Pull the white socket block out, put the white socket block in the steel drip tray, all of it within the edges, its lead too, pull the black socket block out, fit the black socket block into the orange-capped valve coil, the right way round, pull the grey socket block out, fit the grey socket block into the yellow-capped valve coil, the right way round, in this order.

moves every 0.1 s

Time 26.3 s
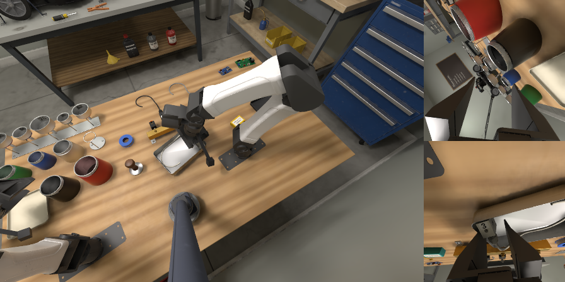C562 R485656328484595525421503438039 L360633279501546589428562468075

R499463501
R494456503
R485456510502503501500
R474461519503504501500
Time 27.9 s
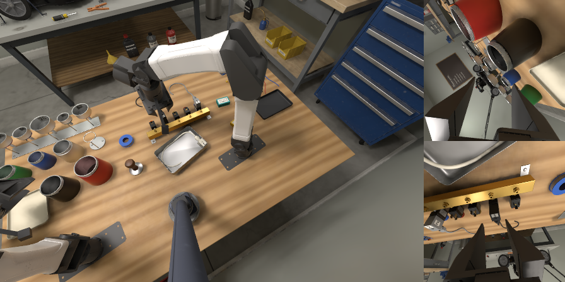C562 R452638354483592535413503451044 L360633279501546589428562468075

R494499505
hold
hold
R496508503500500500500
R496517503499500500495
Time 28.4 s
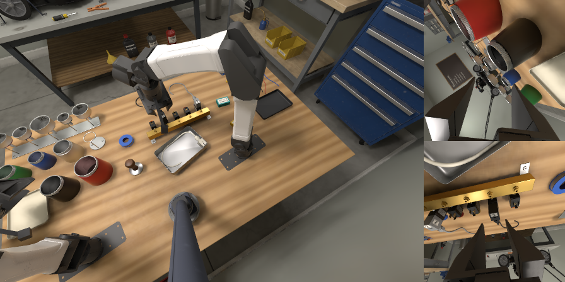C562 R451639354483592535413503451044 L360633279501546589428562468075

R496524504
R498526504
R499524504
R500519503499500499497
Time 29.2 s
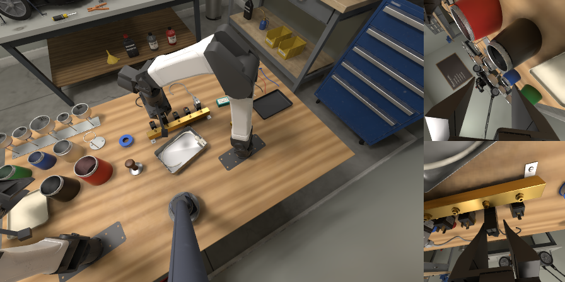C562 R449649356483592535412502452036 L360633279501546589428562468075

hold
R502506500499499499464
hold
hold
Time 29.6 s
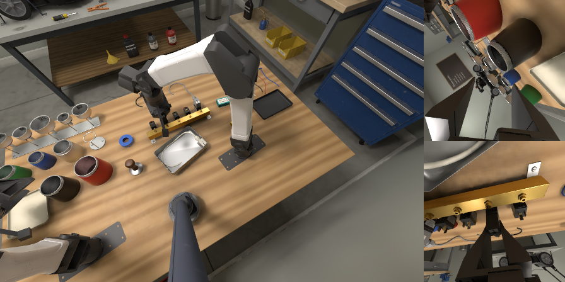C562 R449649356483592535412502452021 L360633279501546589428562468075

hold
R497498500500499502500
R493485502501500505500
R489474505502500507500
R486465506504500509500
R483458507505500510500
R481450509505500512500
R480445511506500513500
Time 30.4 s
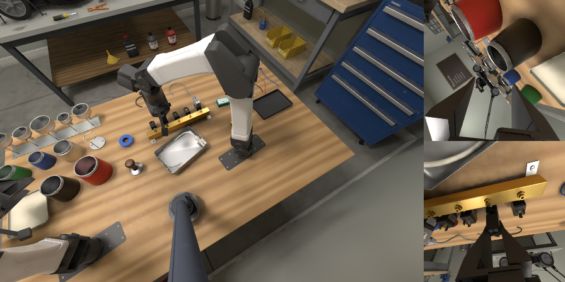C562 R449646357483592535412502452021 L360633279501546589428562468075

R478443511507500515500
R480453510507500514500
R492474505505500507500
R498489504
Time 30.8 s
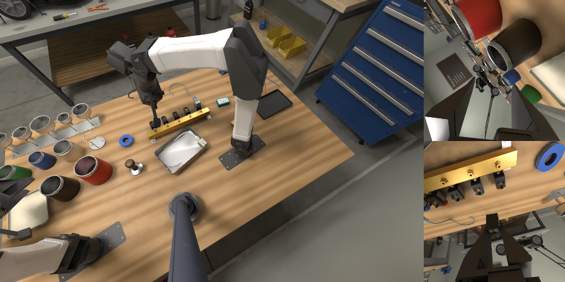C562 R443632359471587541413493452021 L360633279501546589428562468075

R499493503
hold
hold
hold
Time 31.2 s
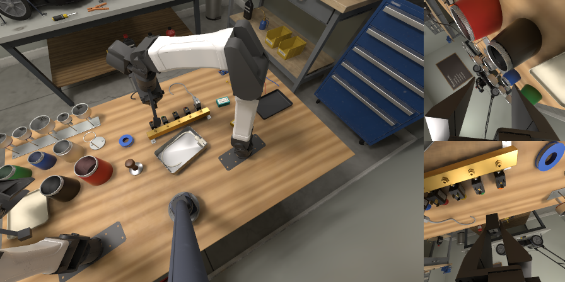C562 R443631359471587541412493452021 L360633279501546589428562468075

hold
hold
R494501496500500498500
R490507489499500495500
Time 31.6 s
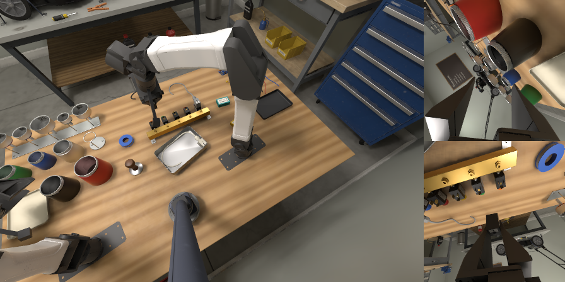C562 R443631358472587540412494452021 L360633279501546589428562468075

R485515483498500492500
R483520480498500491500
R486524484498500492500
R491525489499500495500
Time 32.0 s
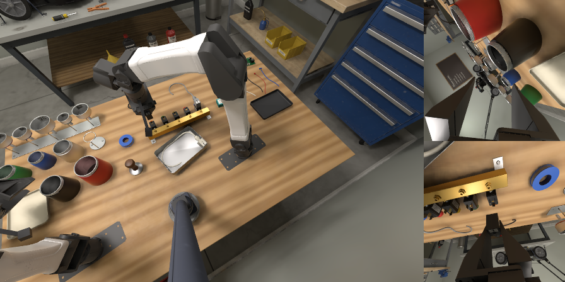C562 R438639351481591537413502451021 L360633279501546589428562468075

R496520495500500497500
R497515498
R500512499
R501512499
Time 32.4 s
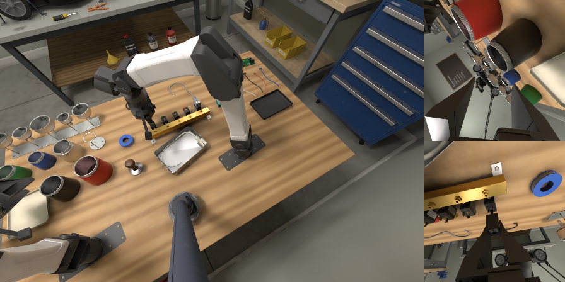C562 R437643351482591537413502451021 L360633279501546589428562468075

R501510499
R500508500
hold
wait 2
R500502498501501502500
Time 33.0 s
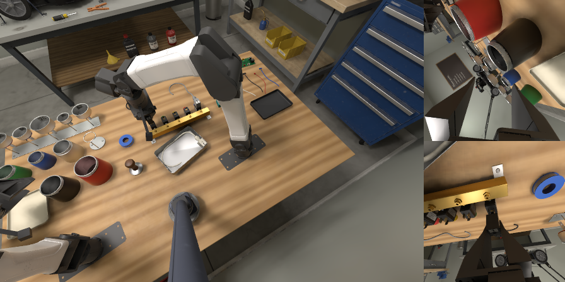C562 R437644351482591537413503451021 L360633279501546589428562468075

R501500497502500504500
R502502497502500503500
R501503498502500501500
R500502499
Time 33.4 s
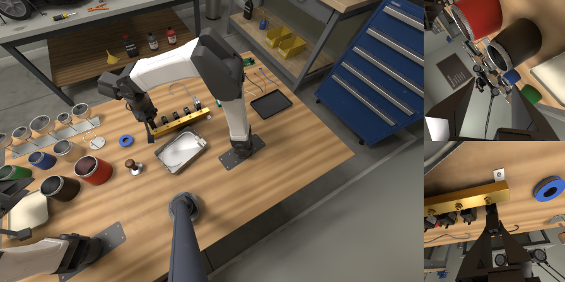C562 R438646350481591538413502451021 L360633279501546589428562468075

R500503499
R500503499
R501504498
R503507497499500499500
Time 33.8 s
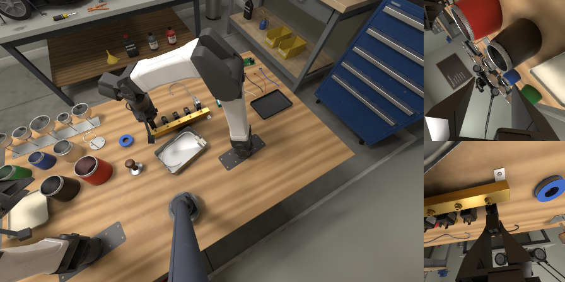C562 R438646350480590539413502451021 L360633279501546589428562468075

R506511496498500497500
R510515494497500495500
R512518492497500494500
R513518492
R513518493496500493500
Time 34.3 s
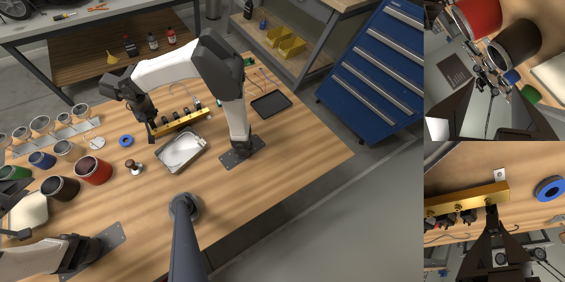C562 R438647350480590539413502451021 L360633279501546589428562468075

R513518493496500493500
hold
R515520491496500492500
R524530486493499487500
R535542481489499481500
R546551476487499476500
R556557472485499471500
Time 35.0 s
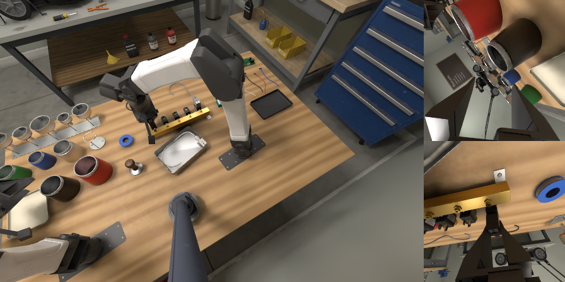C562 R438648350481591538413503451021 L360633279501546589428562468075

R565563469482499467500
R573568466481499464500
R576568462480499462500
R577566463
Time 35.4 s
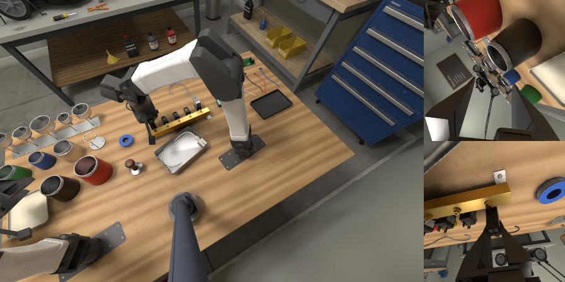C562 R439650350484591538413505451021 L360633279501546589428562468075

R565554468482500469500
R550543474486500476500
R534536480489499482500
R521527487492499489500
R512517491495499494500
R502505494498500499500
R492493500500500505500
R483483504503500510500
R480480504503500511500
R481481505
R490492501501500506500
R498503496499499500500
R500505496498499500500
R500505496
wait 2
R501505496498500500519
hold
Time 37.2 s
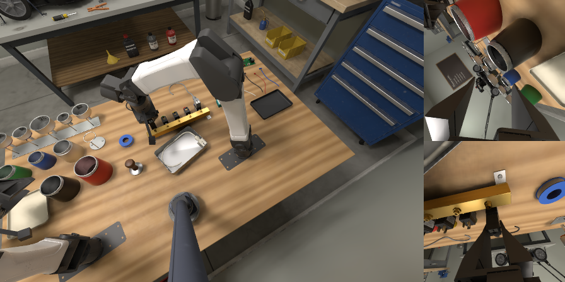C562 R438648350480590538413502451034 L360633279501546589428562468075

hold
hold
R500496497499500500500
R499481498501500501500
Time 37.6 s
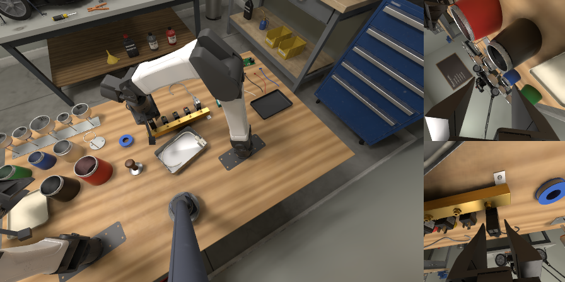C562 R438648350481591538413502451040 L360633279501546589428562468075

R503467500501500502504
R507457503
R519462508499500503500
R534477516
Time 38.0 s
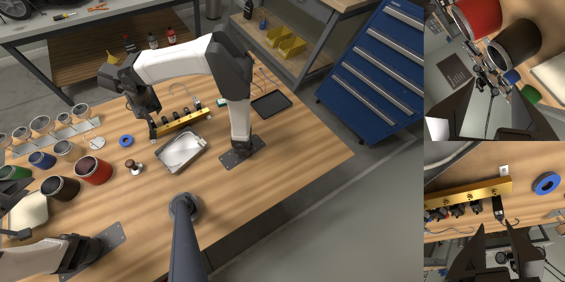C562 R443637351480591537413501451044 L360633279501546589428562468075

R547491523498500502500
R556500524498500500500
R556503523497499499500
R554503523497499500500
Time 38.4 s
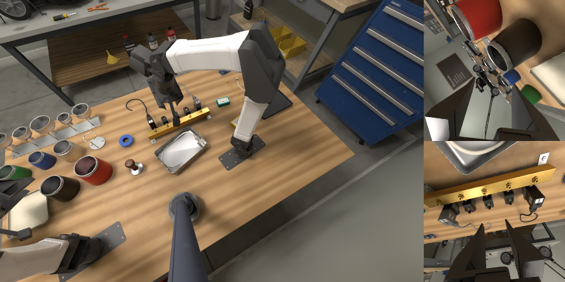C562 R462637361480592535413500452044 L360633279501546589428562468075

R550503522
R546502520498499501500
R539502517
R530502513
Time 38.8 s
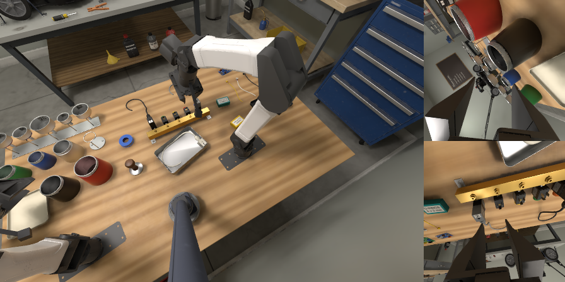C562 R478637368480592533413498451044 L360633279501546589428562468075

R521502509499499501500
R514501506
R509500504
R506500502
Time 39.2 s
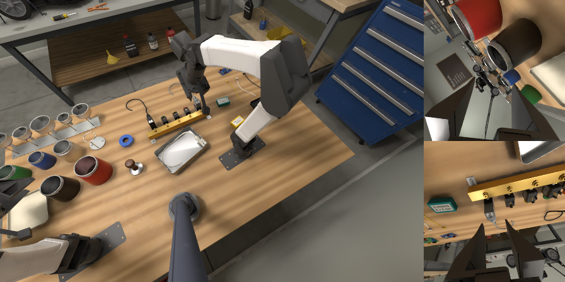C562 R483638371479592532413498451044 L360633279501546589428562468075

R504501500
R503501500
hold
hold
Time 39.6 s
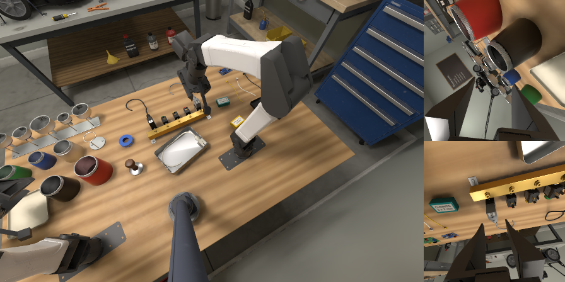C562 R484638371480592532413498451044 L360633279501546589428562468075

hold
R502509502500500499500
R503518504500500497496
R503525506500500496500
R502528506
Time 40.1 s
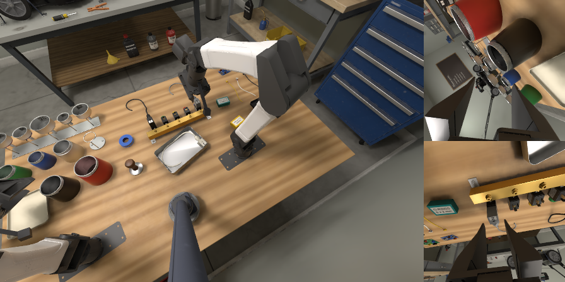C562 R484642372482593532413500451040 L360633279501546589428562468075

R502524505
R502519504500500498497
R502513503
R502510502500500499500
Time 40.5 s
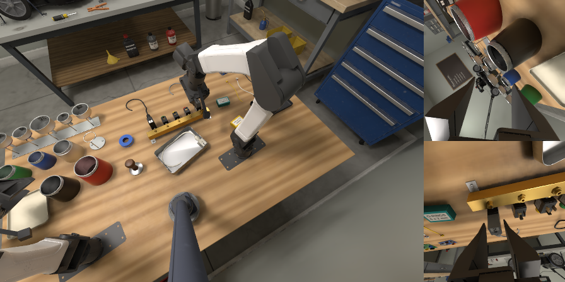C562 R484648373483593533413501452037 L360633279501546589428562468075

R502507501
hold
R502505500
R502504500500500499464
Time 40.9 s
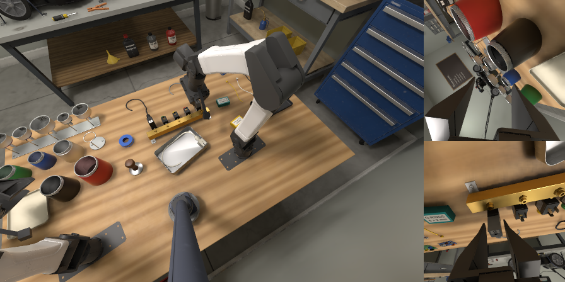C562 R484649373482593533412500452037 L360633279501546589428562468075

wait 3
R503502502
R500491505503500500500
R497479509505500502500
R495471512507500504500
R492463514508500505500
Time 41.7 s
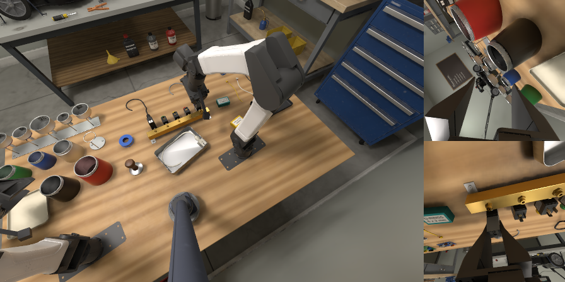C562 R483649373482593532413500452021 L360633279501546589428562468075

R490456517510500506500
R489451519511500507500
R488450521512500508500
R491461518511500507500
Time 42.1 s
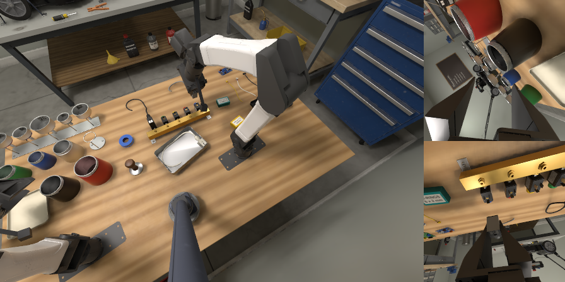C562 R479636378474588540413497451021 L360633279501546589428562468075

R499480508505501502500
R502491504502501500500
R501492504502501500500
hold
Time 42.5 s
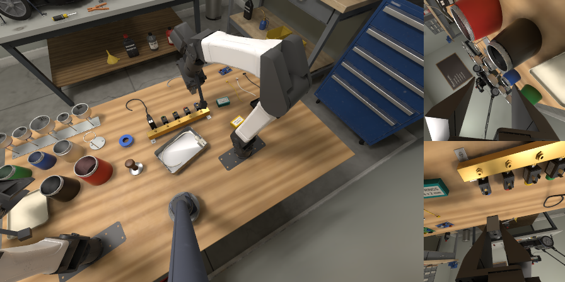C562 R479633378474587542413497451021 L360633279501546589428562468075

R500492504
hold
hold
hold
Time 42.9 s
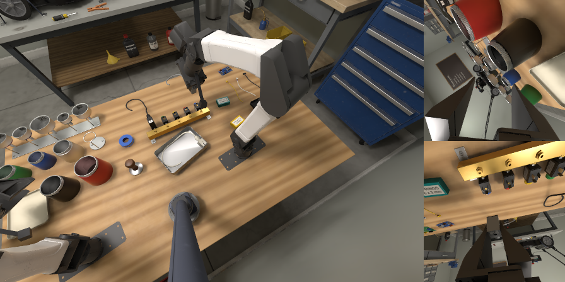C562 R479633379474587542413497451021 L360633279501546589428562468075

hold
hold
R494498497500500499500
R487502489498500497500
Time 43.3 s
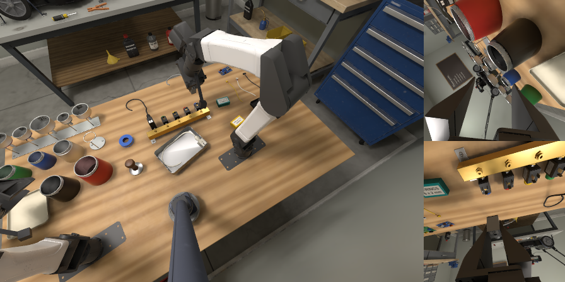C562 R478633378475587542413498451021 L360633279501546589428562468075

R478505481496501496500
R471506475496501495500
R466507471495500494500
R465509469495500494500
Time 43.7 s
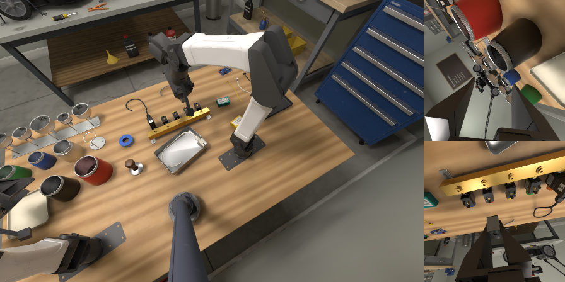C562 R468636368481591535413501451021 L360633279501546589428562468075

R472515474496501495500
R481521481497501496500
R489519489
R494515496
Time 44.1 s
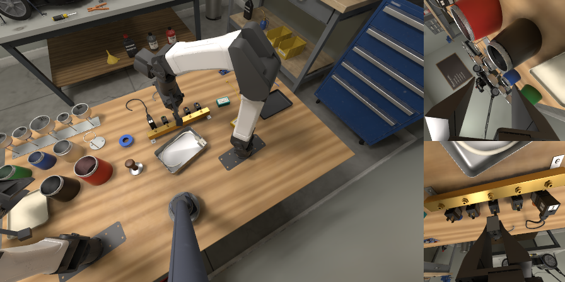C562 R462642361484593532413502451021 L360633279501546589428562468075

R499512499
R501512499
hold
R500507500
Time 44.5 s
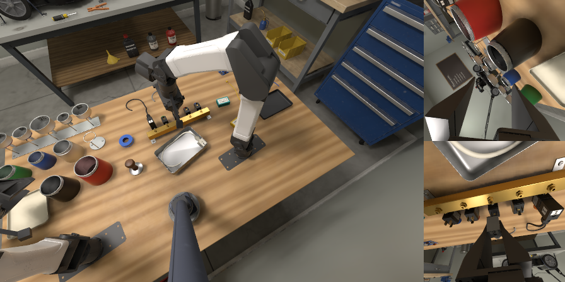C562 R462645361484593532413502451021 L360633279501546589428562468075

hold
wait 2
R498503499501500501500
R496503498500500502500
R497506498
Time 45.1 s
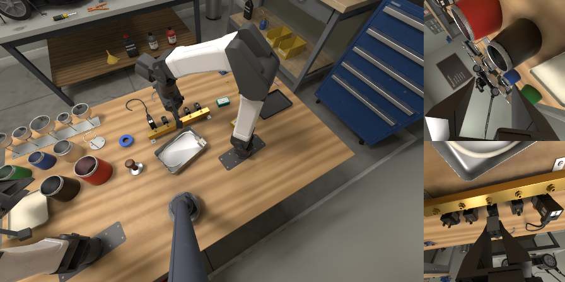C562 R461645361483593532413501451021 L360633279501546589428562468075

R499508498
R500509498499500500500
R500507498
R501509497499500499500
R504512495498500497500
R507516494497500496500
R509518492496500494500
R510519491
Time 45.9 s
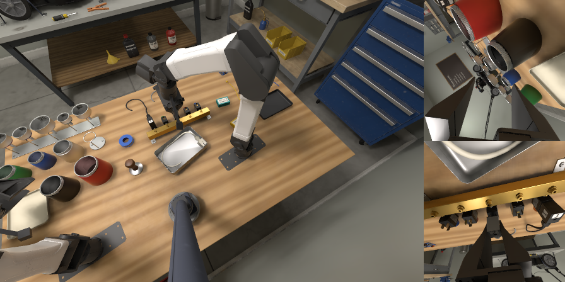C562 R461646361483593532413501451021 L360633279501546589428562468075

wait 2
R511518497497501494500
R511517501499501494500
R510516503500501494500
R508516504501501495500
R508514504
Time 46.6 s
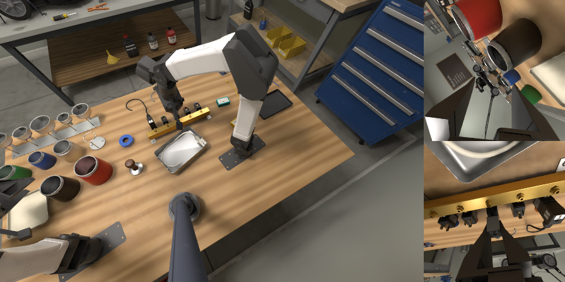C562 R461647362484593533413502451021 L360633279501546589428562468075

R507512506501502496500
R506511507502502496500
hold
R510514504500501495500
R513516499498501493500
R514516498
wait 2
R524525491494500488500
R534533483490500483500
R543539477487500479500
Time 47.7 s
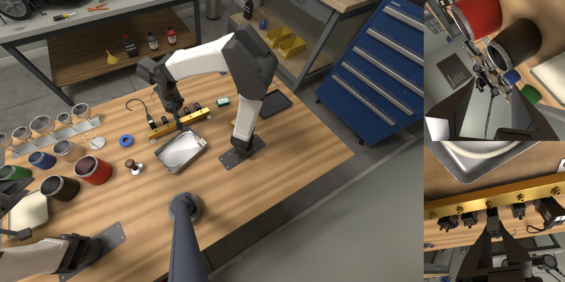C562 R461648361485593532413502451021 L360633279501546589428562468075

R552544472485500476500
R559549467482500473500
R565552462480500470500
R567552460479500468500
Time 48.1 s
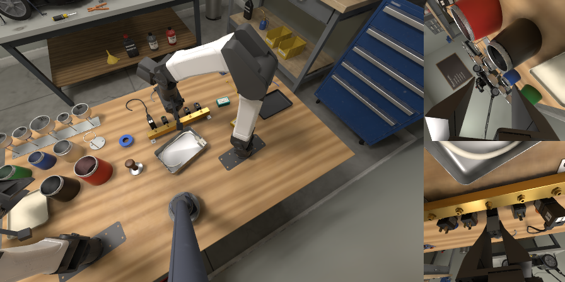C562 R463650361486594531413503451021 L360633279501546589428562468075

R568549460
R558540467483500473500
R545532476487500479500
R533525484491500485500
R524521490495500489500
R515512496498500493500
R506503503501501497500
R497495509504501502500
R489487514507501506500
R487485516508501507500
hold
R495493510505501502500
R503502504502501498500
R504503503
R504503504502501498500
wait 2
R504503503502501498518
hold
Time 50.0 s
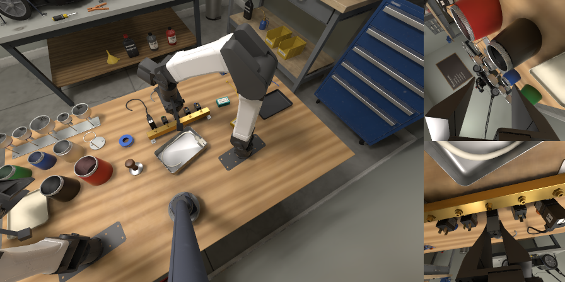C562 R461649361483593532413501451023 L360633279501546589428562468075

hold
hold
R502496500501500499500
R499483497500500501500
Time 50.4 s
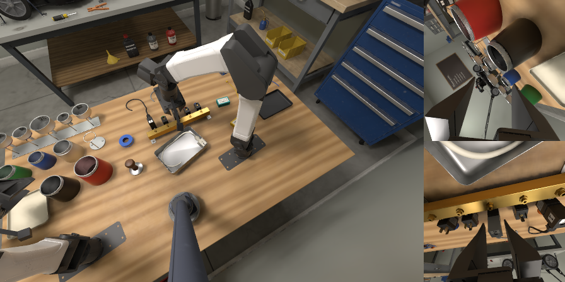C562 R462649361484593533413503451039 L360633279501546589428562468075

R499468494500500502505
R499455491
R504451484502500503500
R511455475
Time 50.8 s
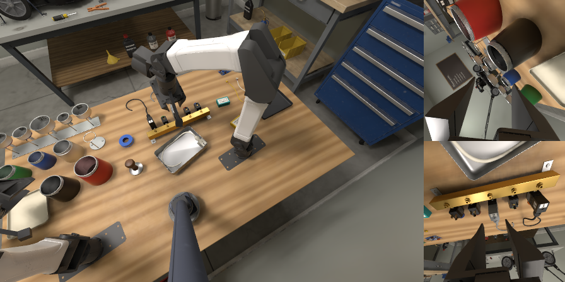C562 R463635357483593533413502451044 L360633279501546589428562468075

R515463472
R514473476
R511480482
R507485488
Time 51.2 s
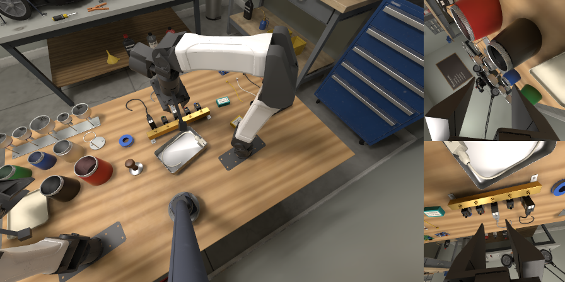C562 R468628348484593533413502451044 L360633279501546589428562468075

R504489493
hold
hold
R499494500
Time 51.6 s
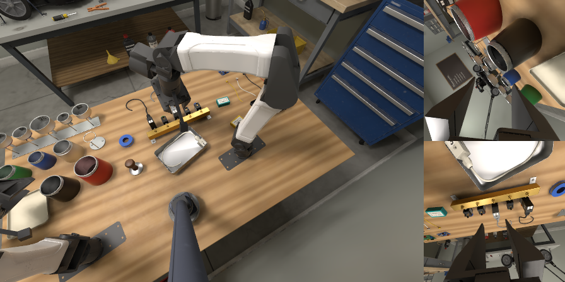C562 R469627347484593533413502451044 L360633279501546589428562468075

hold
hold
hold
hold
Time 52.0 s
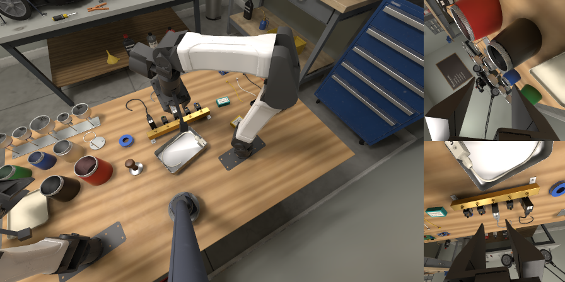C562 R469627347484593533413502451044 L360633279501546589428562468075

hold
hold
hold
hold
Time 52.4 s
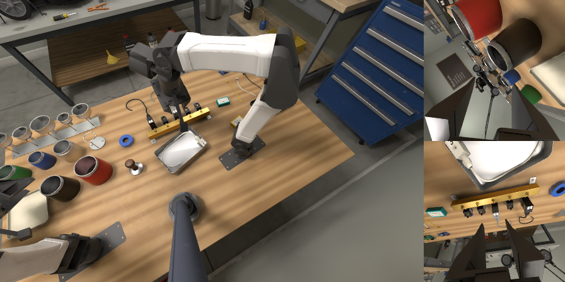C562 R469627347484593533413502451044 L360633279501546589428562468075

done
